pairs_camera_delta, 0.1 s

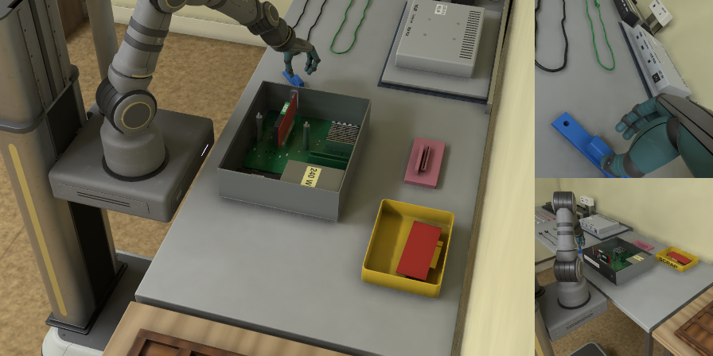R 80 -265 1957, 1 72 69, 90 -31 30, 31, tips 13 17 105, 18 61 105, 3 61 105. Base. Camera 1201, -1 -73 -69

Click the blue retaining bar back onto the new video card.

position x=-1 y=+18 z=+17 rotation rx=+0.0 ry=+0.1 rz=+0.0 grip=-9 thumb thumb_x=+0 thumb_y=+5 thumb_z=+0 index index_x=+0 index_y=-6 index_z=+0 middle middle_x=+0 middle_y=-5 middle_z=+0 | base forward=+0 left=+0 turn_left=+0.0
